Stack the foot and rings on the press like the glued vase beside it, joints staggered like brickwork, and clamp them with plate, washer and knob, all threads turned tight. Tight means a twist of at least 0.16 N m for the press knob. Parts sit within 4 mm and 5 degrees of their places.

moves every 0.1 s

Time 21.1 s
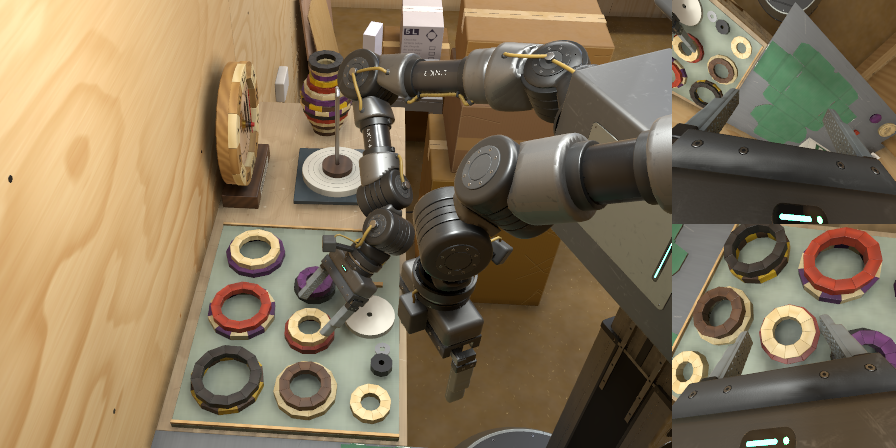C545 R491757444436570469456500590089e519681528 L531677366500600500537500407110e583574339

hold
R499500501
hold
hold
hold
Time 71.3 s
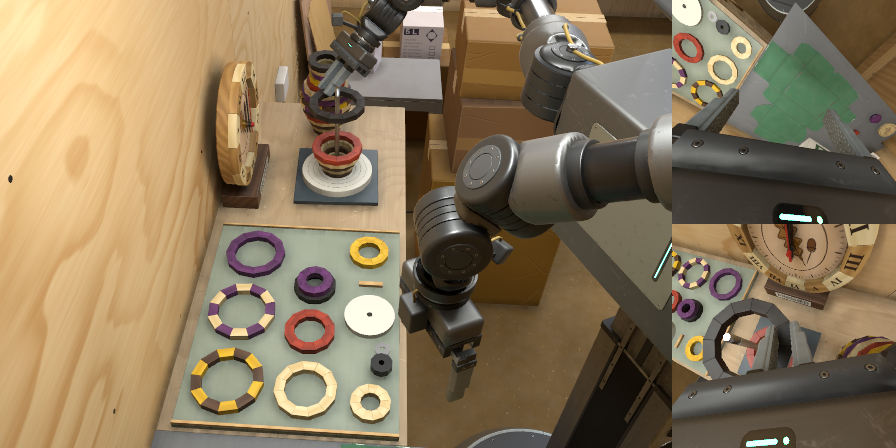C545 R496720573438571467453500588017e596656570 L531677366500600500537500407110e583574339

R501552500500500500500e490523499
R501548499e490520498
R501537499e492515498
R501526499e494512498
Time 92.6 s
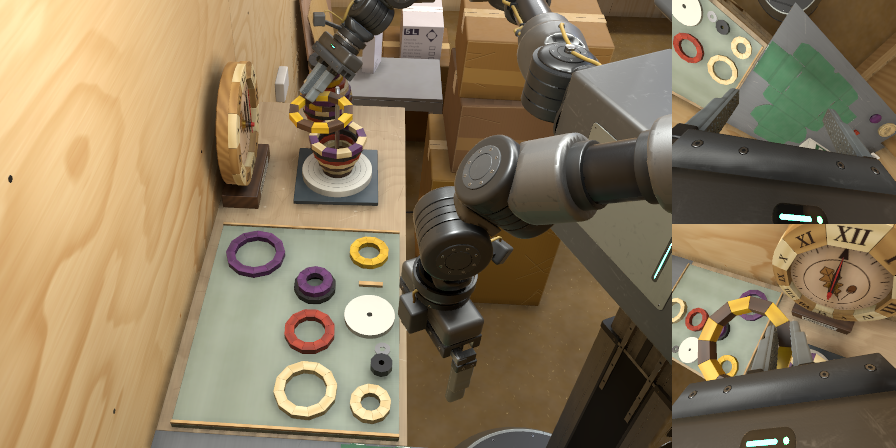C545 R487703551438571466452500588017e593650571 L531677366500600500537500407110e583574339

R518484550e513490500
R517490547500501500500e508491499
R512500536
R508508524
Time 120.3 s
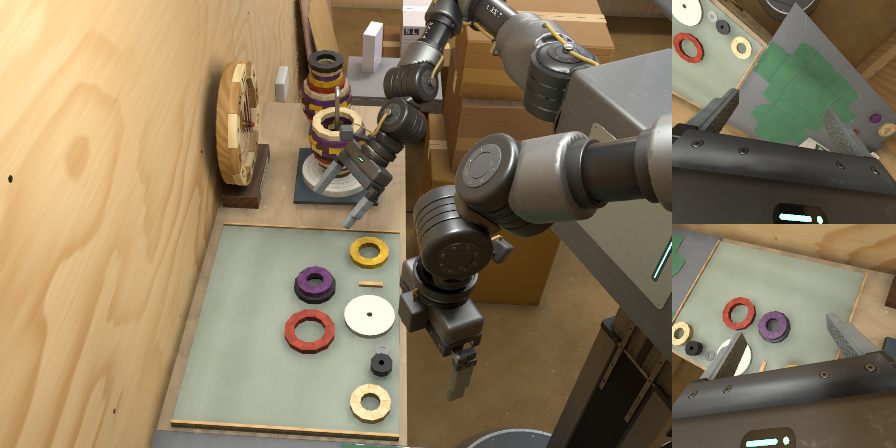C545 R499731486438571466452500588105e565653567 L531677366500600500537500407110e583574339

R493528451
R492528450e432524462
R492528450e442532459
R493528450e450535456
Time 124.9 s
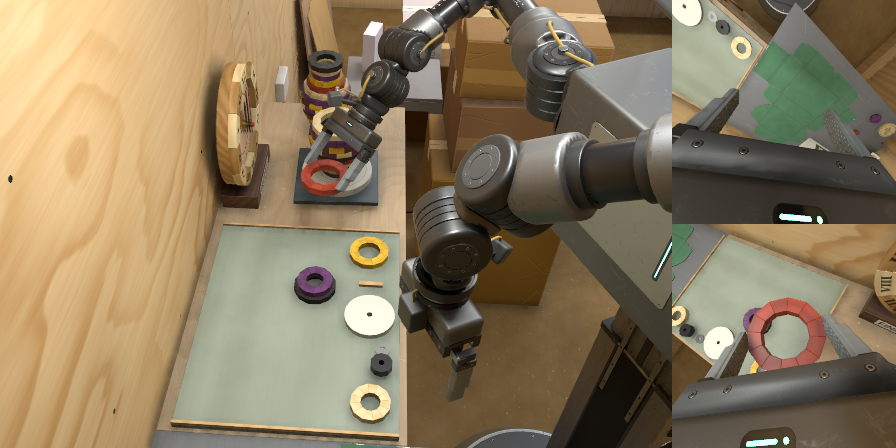C545 R496722508444571457439500579096e580647570 L531677366500600500537500407110e582574339

R505473546500497500500
R506474547501497500500
R506474547500497500500
R505474546500497500500
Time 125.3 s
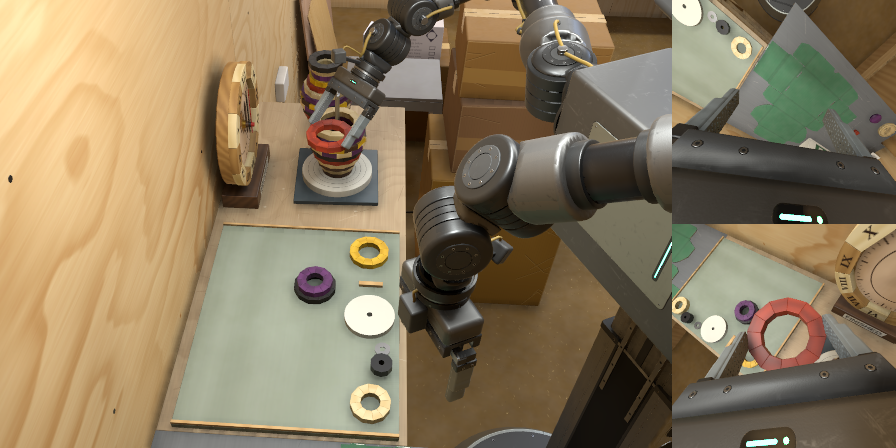C545 R499711528446571454435500576096e594642570 L531677366500600500537500407110e582574339

R505474546500497500500
R505475547500497500500e511489498
R505477548500497500500e508490499
R505483548
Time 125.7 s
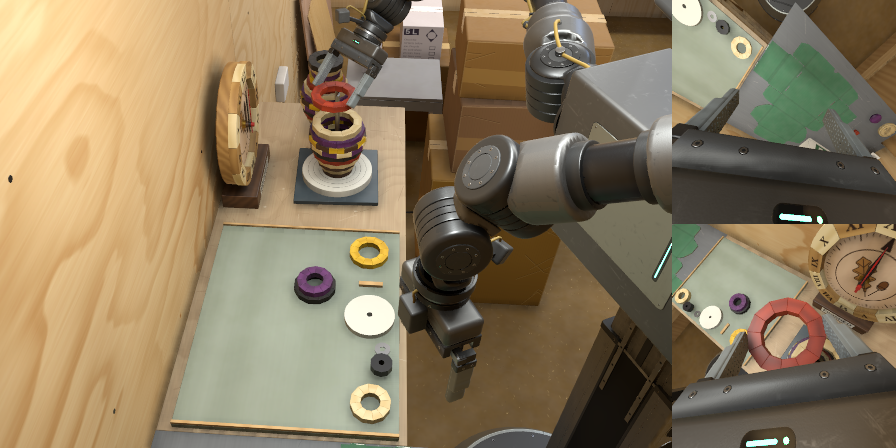C545 R501700547448571452432500573096e599637570 L531677366500600500537500407110e583574339

R505491545
R504501535
R502507522
R500509510
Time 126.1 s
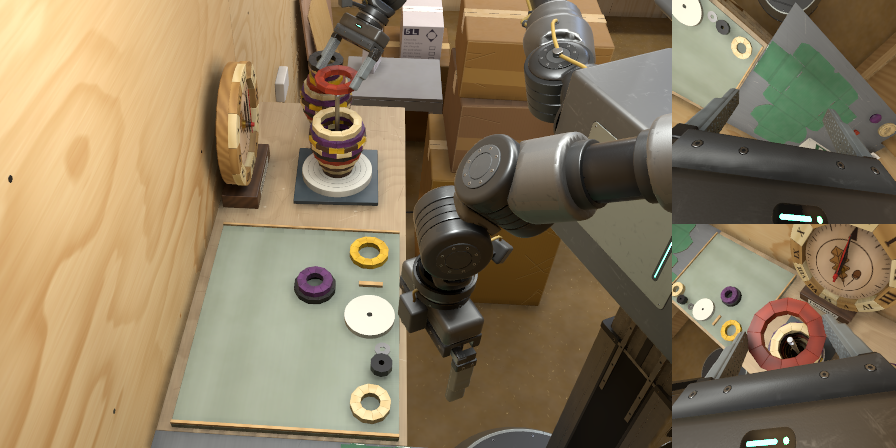C545 R502701560448571452432500573096e598634569 L531677366500600500537500407110e583574339

R500506503
R500503500
hold
hold
R501499499500499500500
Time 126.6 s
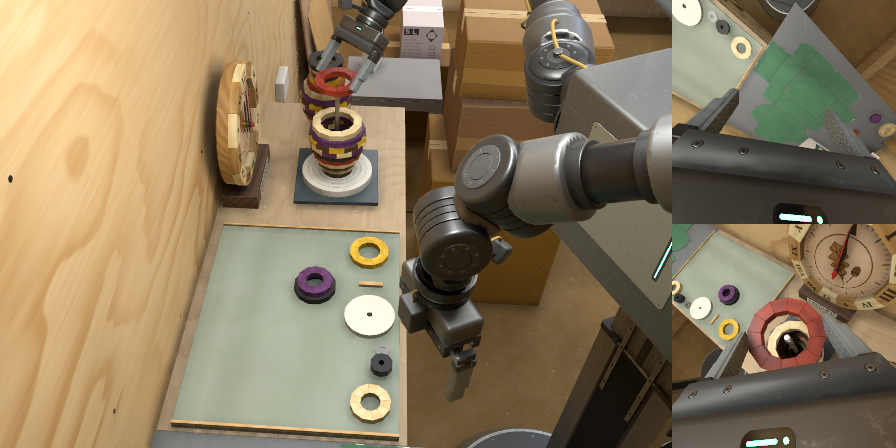C545 R502703561448571452432500573096e597635569 L531677366500600500537500407110e583574339

hold
hold
R500506500
R500514500
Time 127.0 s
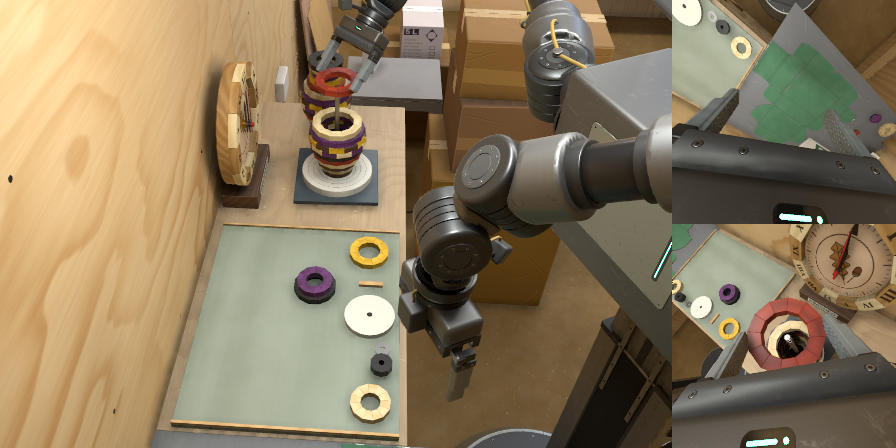C545 R502703561449571451431500573096e597635570 L531677366500600500537500407110e583574339

R500527500
R500537500
R500541500e492520502
R500539500e492519502
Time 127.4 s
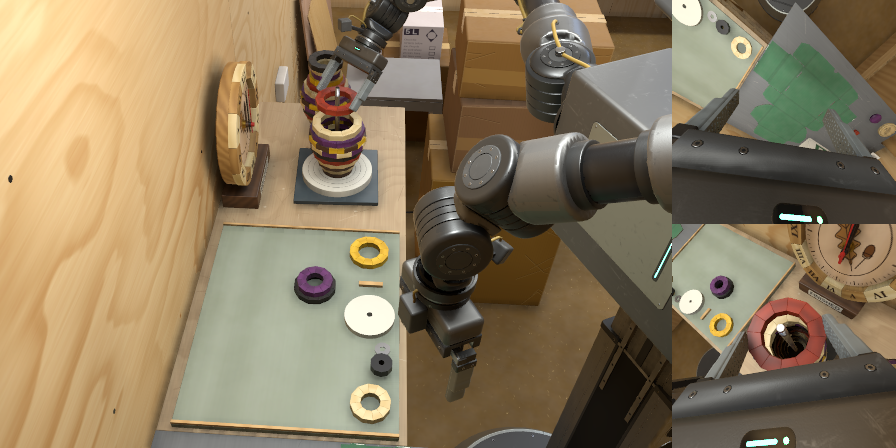C545 R502717561449571451431500573096e594641570 L531677366500600500537500407110e583574339

R500530500500500500500e493515502
R501519500
R501510499
R501506499500500500511
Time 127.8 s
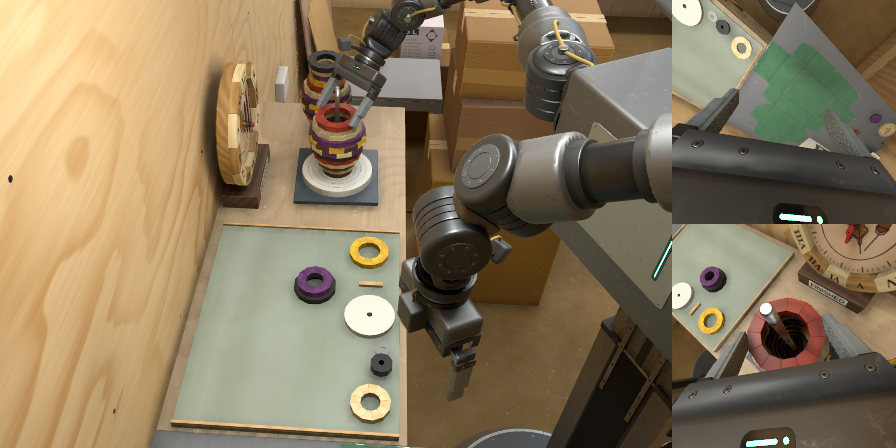C545 R502727561449570451431501573096e592646571 L531677366500600500537500407110e582574339

hold
hold
hold
hold
hold
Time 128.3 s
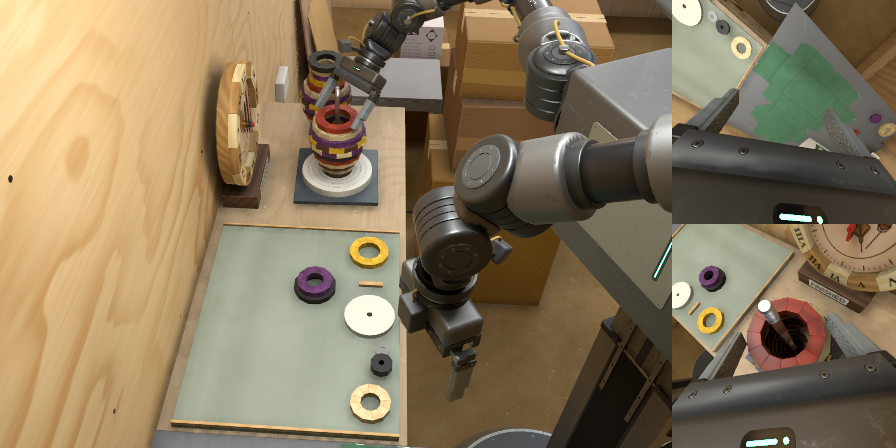C545 R502727561449570451431501573107e591646571 L531677366500600500537500407110e582574339

R503493503
R507484506
R513472512
R518462516
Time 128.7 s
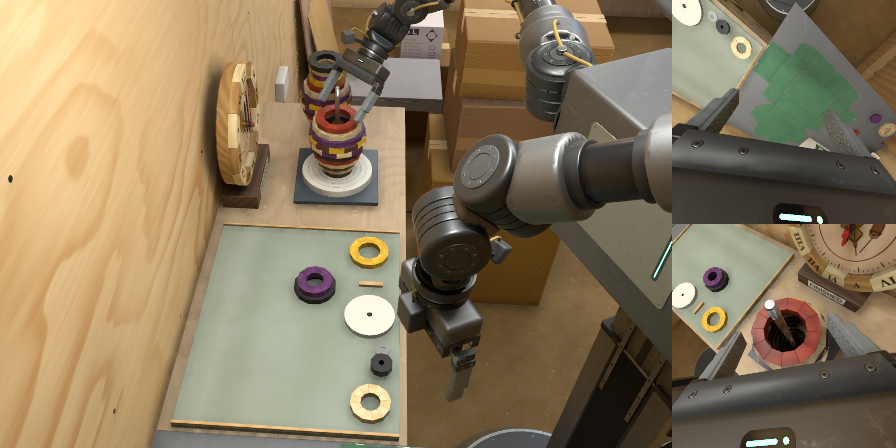C545 R505721563449570451431501573107e595642570 L531677366500600500537500407110e582574339

R520457517
R519459515
R512474509e509478496
Re498478496
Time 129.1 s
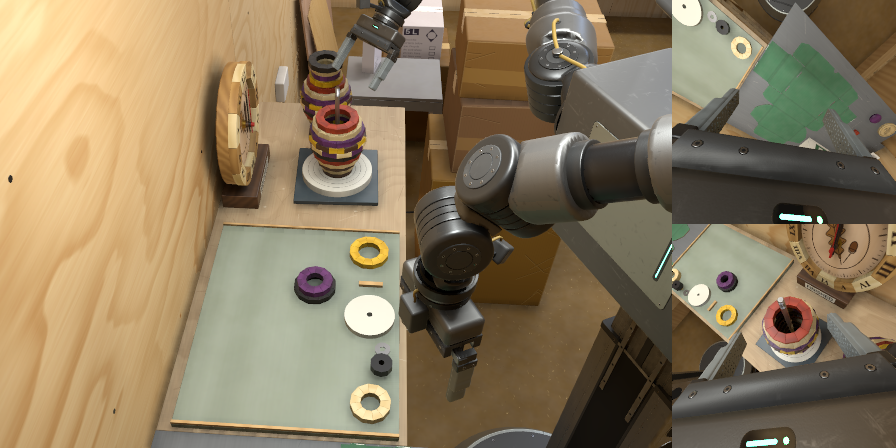C545 R512706569448570451432500573107e601632569 L531677366500600500537500407110e582574339

Re490477496
Re487478496
Re488478495
Re485480495
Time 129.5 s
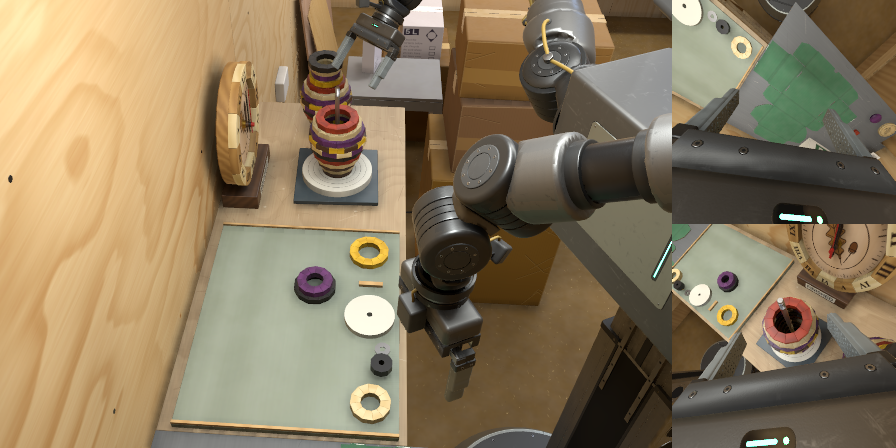C545 R512706569449571451431501573107e596623567 L531677366500600500537500407110e583574339

Re484482495
Re483484495
Re481486495
Re480488495
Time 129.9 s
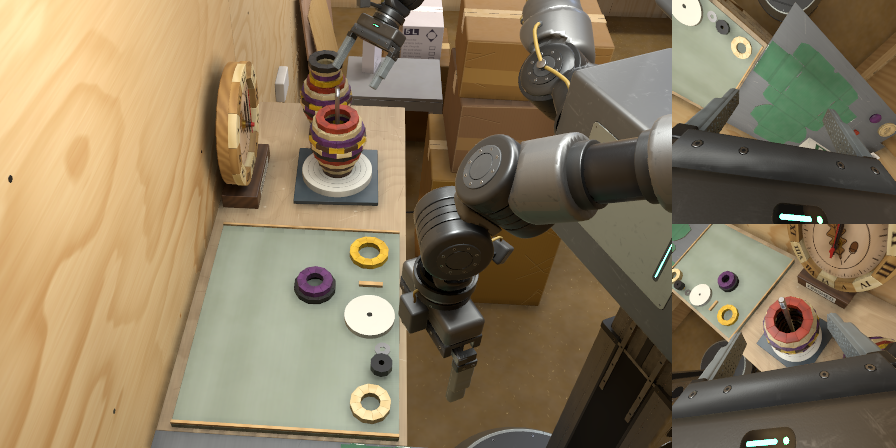C545 R512706569449571451431501573107e589616565 L531677366500600500537500407110e582574339

Re478490495
Re477492495
Re476494495
Re475495494
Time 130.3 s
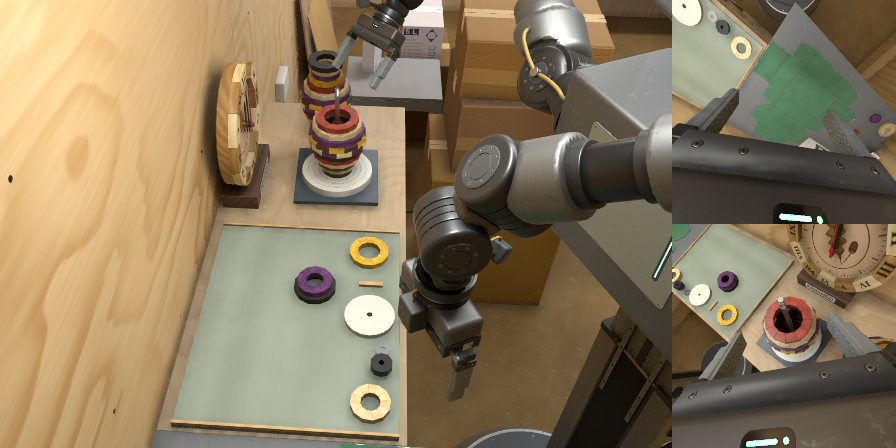C545 R512706569449571451431501573107e579612563 L531677366500600500537500407110e582574339

R502499497500501500484e479495494
R507497490500502500500e490489493
R510499481500503500500
R511509467500505501500
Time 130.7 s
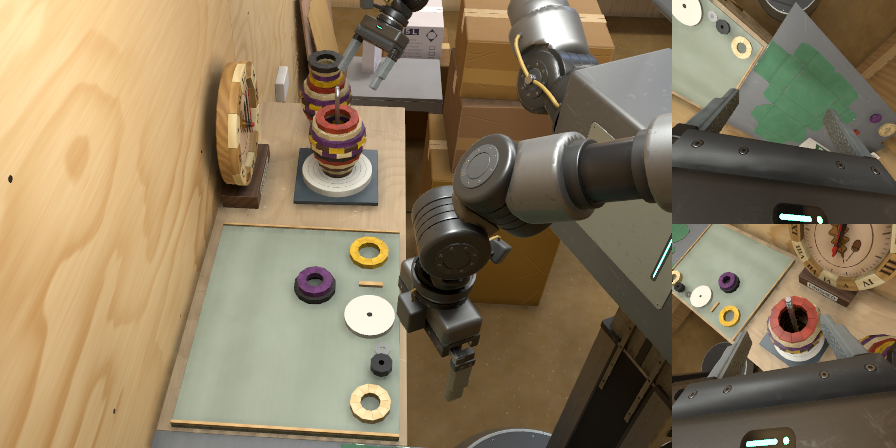C545 R514706566448571453433501575091e574607560 L531677366500600500537500407110e583574339

R510519457500506501500
R509524452500506500500
R508525453500506499500
R508526452500506499500
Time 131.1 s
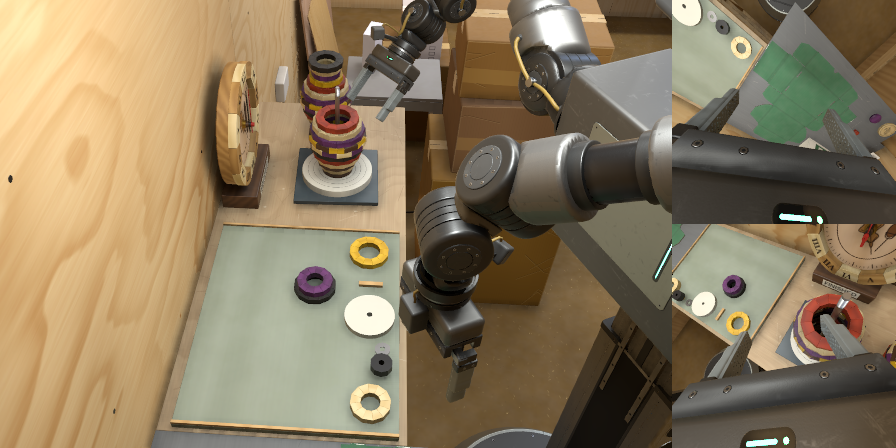C545 R518714547443571458440500580091e571606558 L531677366500600500537500407110e583574339

R509526453500506500500
R510526452500506500500
R510525452500506500500e487529509
R509525453500506500500e483537509
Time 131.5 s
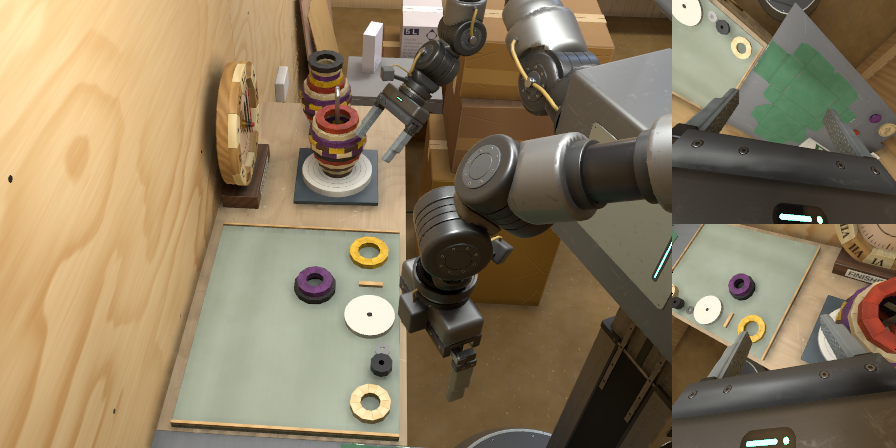C545 R522725527440571463448500585091e567615561 L531677366500600500537500407110e583574339

R508526453500506500500e484547510
R508526453500507500500e486557510
R507528454500507500500
R505533459500506500500
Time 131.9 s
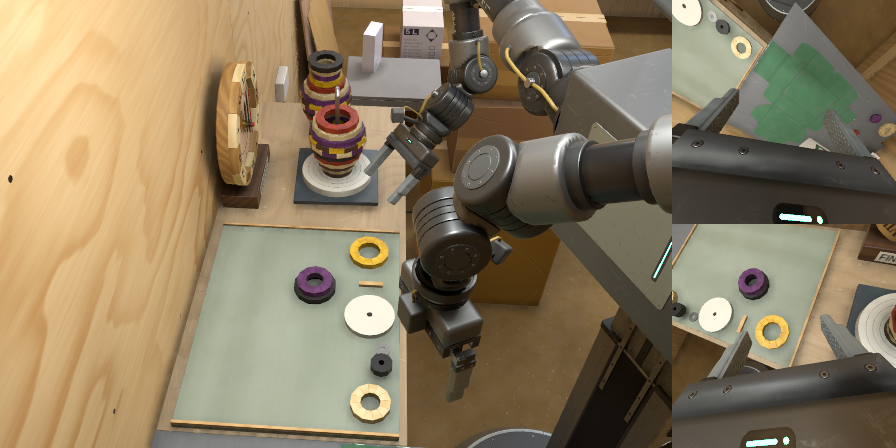C545 R525736508436571469456500590091e561638565 L531677366500600500537500407110e583574339

R501538466500504500500
R495543476
R491542486500501500500
R491533493
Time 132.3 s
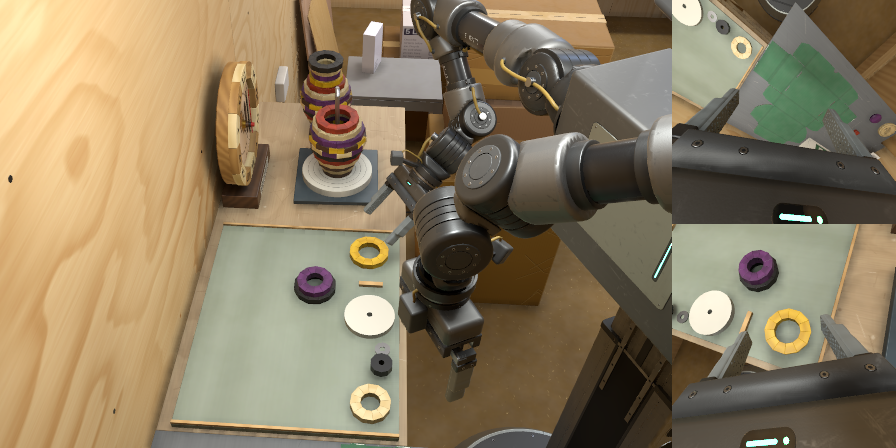C545 R523753497435570471460500592091e555664562 L531677366500600500537500407110e583574339

R494522496
R497513499
R500506499
R500502500
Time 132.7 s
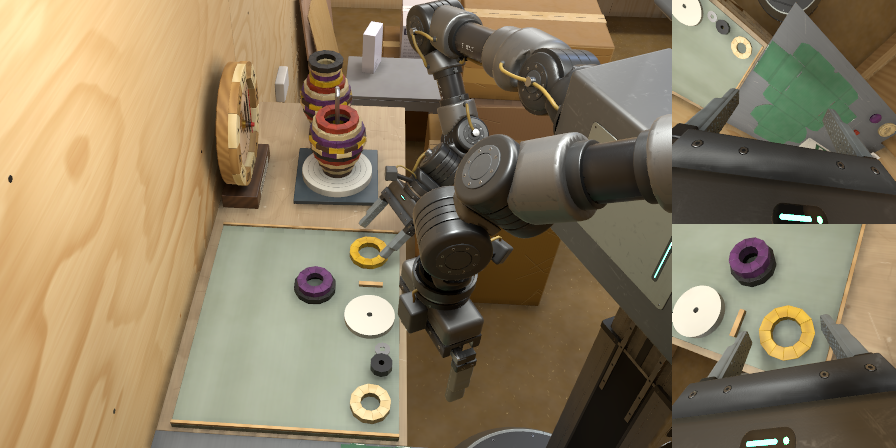C545 R521760496435570472460500592091e554670560 L531677366500600500537500407110e583574339

hold
hold
hold
R498505498
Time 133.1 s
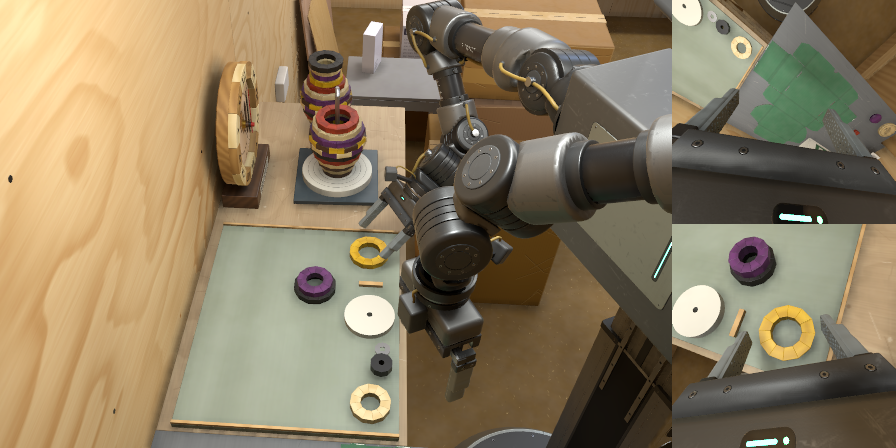C545 R521760496435571472460500592091e554670560 L531677366500600500537500407110e583574339

R495511497
R494515497
R494515498
R496511498
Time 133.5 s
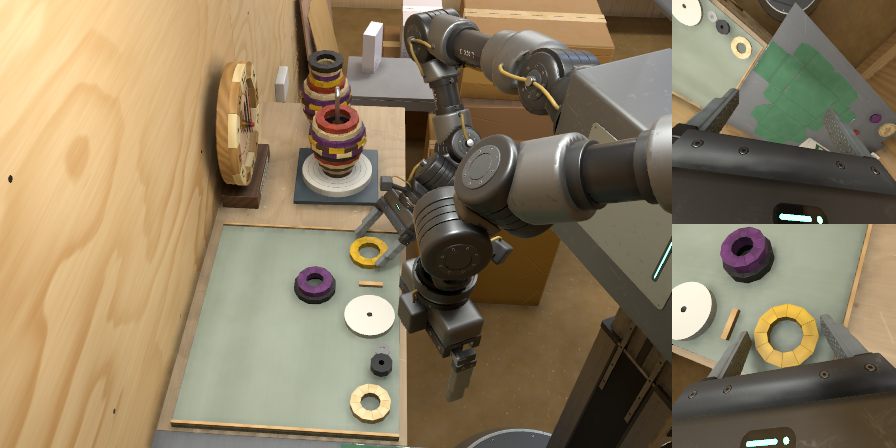C545 R519766495435571472460500592091e552674559 L531677366500600500537500407110e583574339

R498506499
hold
hold
R501500499500500500473
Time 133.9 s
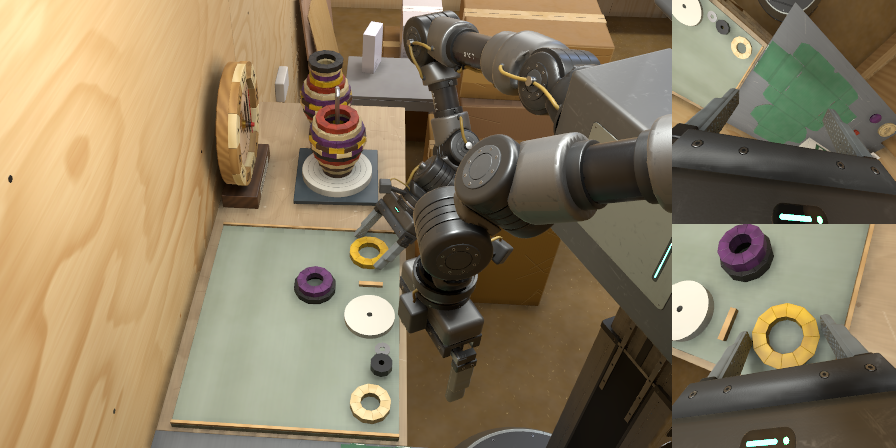C545 R519767495435571472460500592091e552675558 L531677366500600500537500407110e583574339

hold
R500500500
hold
hold
hold
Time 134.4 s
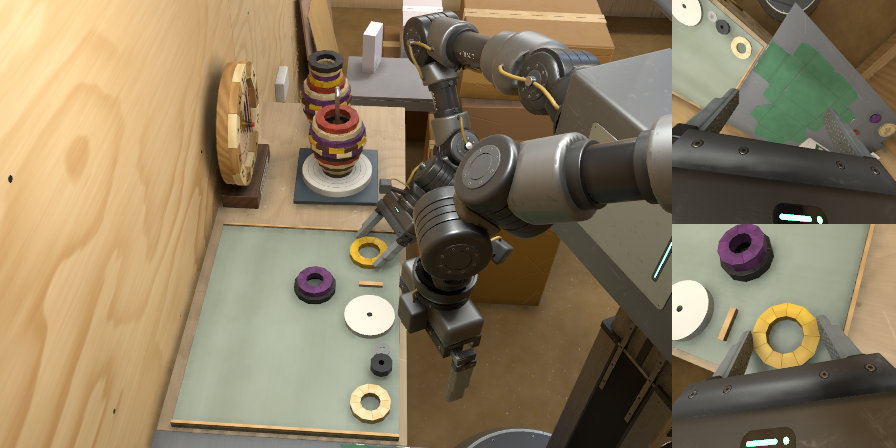C545 R519767495435571472460500592082e552675558 L531677366500600500537500407110e583574339

R500491500
R500481502
R498468509
R496459518500499500500
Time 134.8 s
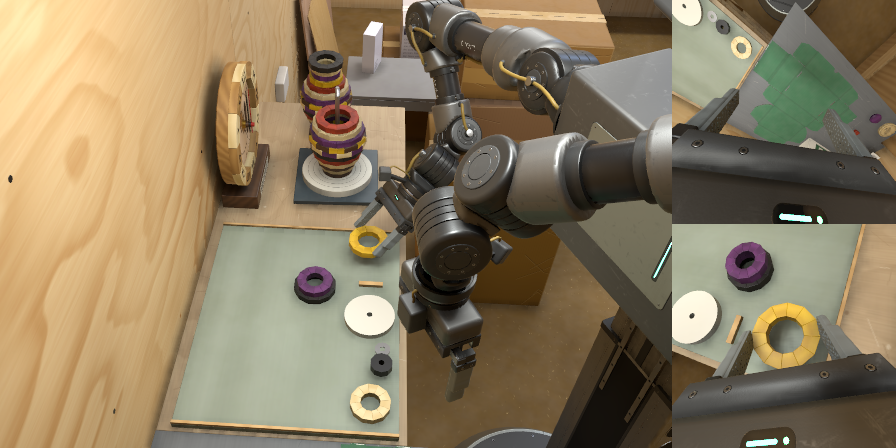C545 R518758497435571472460500592082e553669560 L531677366500600500537500407110e583574339

R493455528
R492457534500498500500
R491458537e523432507
R490459537500498500500e526435503
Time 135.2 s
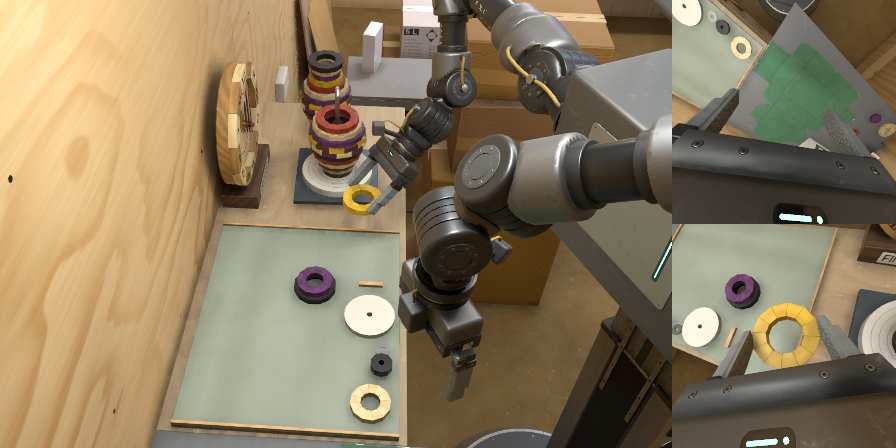C545 R515740511436571470458500591082e560641565 L531677366500600500537500407110e583574339

R490459537
R490458538500498500500
R491458538
R491459537500498500500
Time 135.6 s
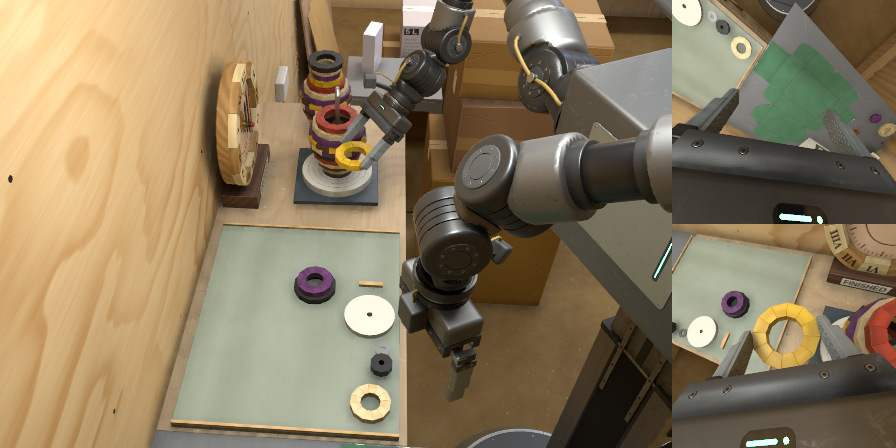C545 R511723527437571469456500590082e570617563 L531677366500600500537500407110e582574339

R490459538
R490459538500499500500
R490459539500499500500
R490463540500498500500
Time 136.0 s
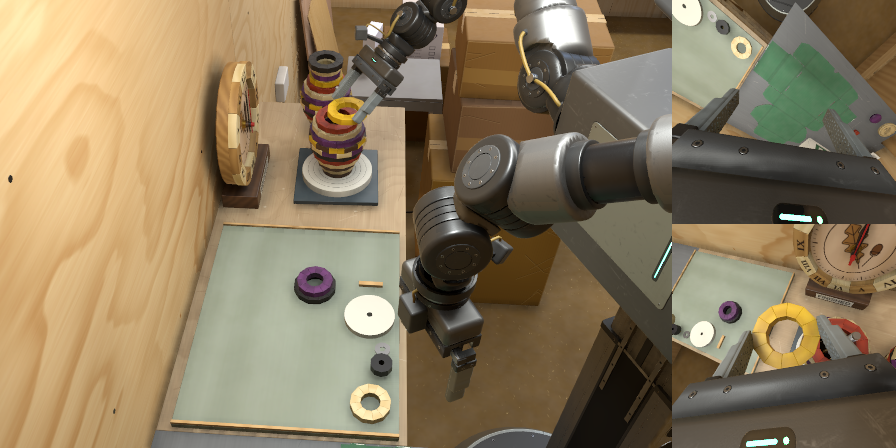C545 R507706543438571467454500589082e577601557 L531677366500600500537500407110e582574339

R489472542
R488481544
R491495536
R493505525
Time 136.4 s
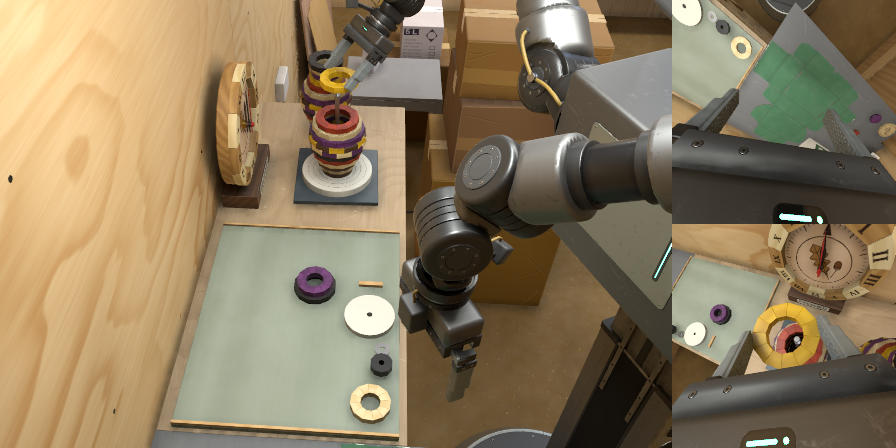C545 R503700559438571466453500588082e579600557 L531677366500600500537500407110e583574339

R497509511
R499507503
hold
hold
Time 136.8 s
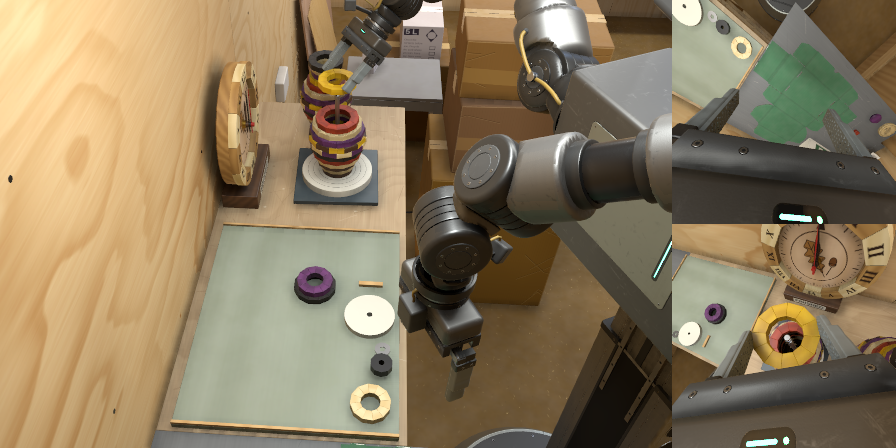C545 R502702561438571467453500588082e578603558 L531677366500600500537500407110e583574339

hold
hold
hold
hold
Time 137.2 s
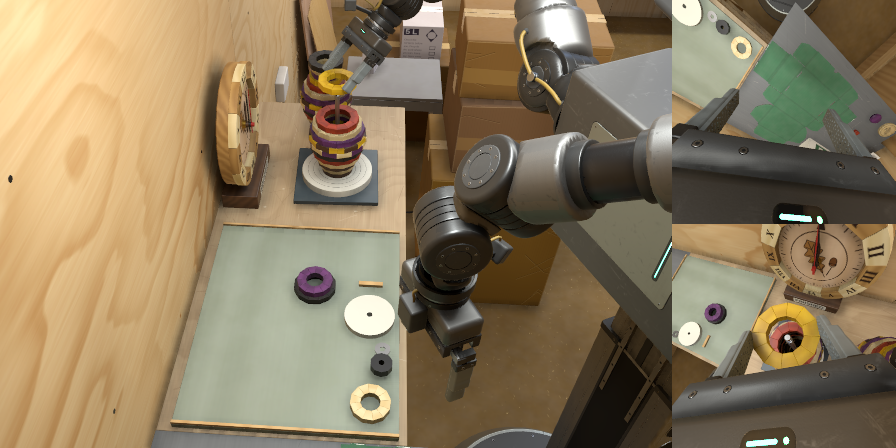C545 R502702561438571467453500588082e578603558 L531677366500600500537500407110e583574339

R500508500
R500518500
R500533500
R500542501
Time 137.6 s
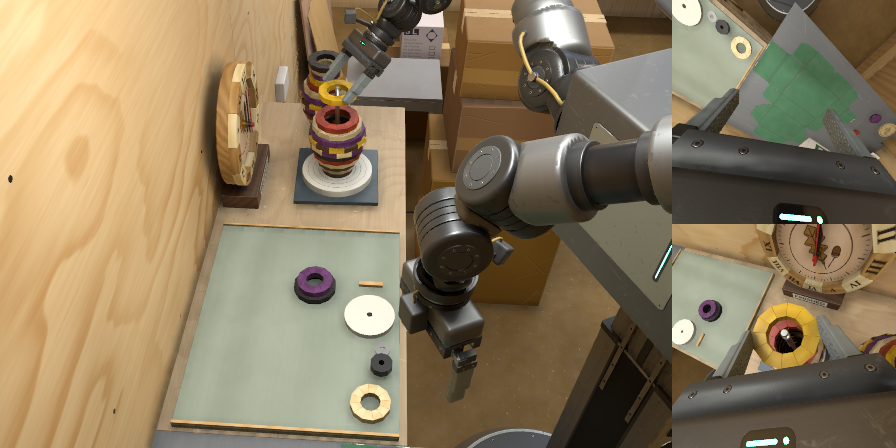C545 R502712561438571467453500588082e576609561 L531677366500600500537500407110e583574339

R500541500500500499500
R500529500
R500516499
R501508499501500500511
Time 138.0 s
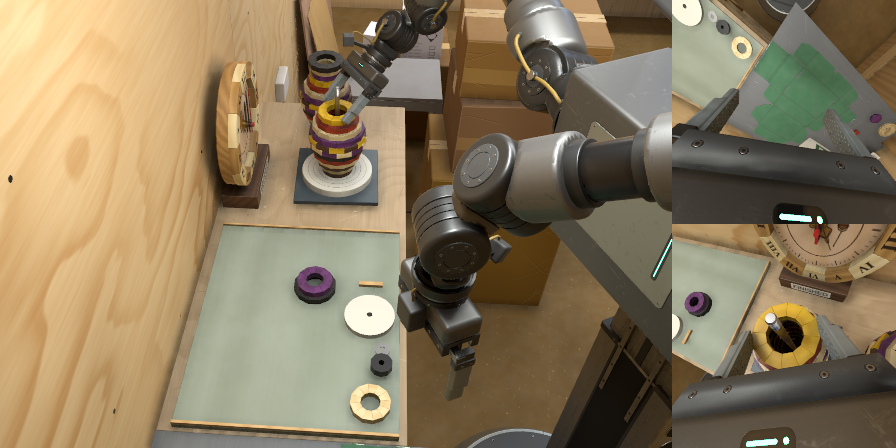C545 R502723561438571467453501588082e572618564 L531677366500600500537500407110e583574339

hold
hold
hold
hold
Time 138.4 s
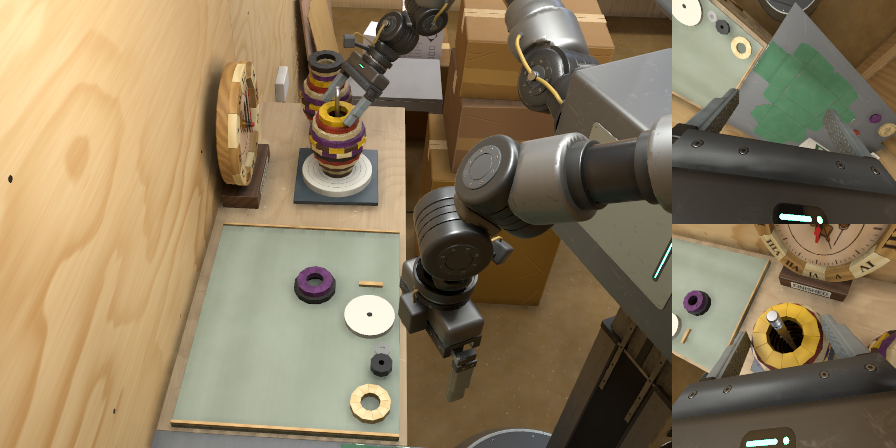C545 R502723561438571467453500588093e571619564 L531677366500600500537500407110e583574339

hold
hold
hold
R505493502
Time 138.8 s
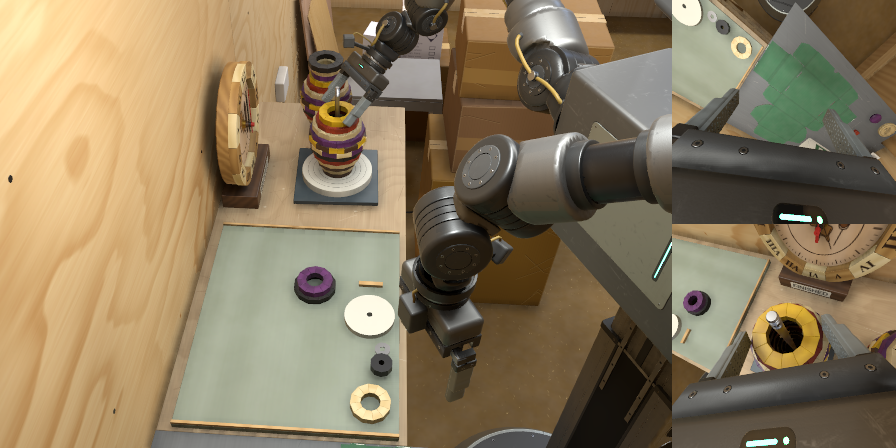C545 R502723561438571467453500588093e571619564 L531677366500600500537500407110e583574339

R510484505
R518471509
R524460513
R528454514
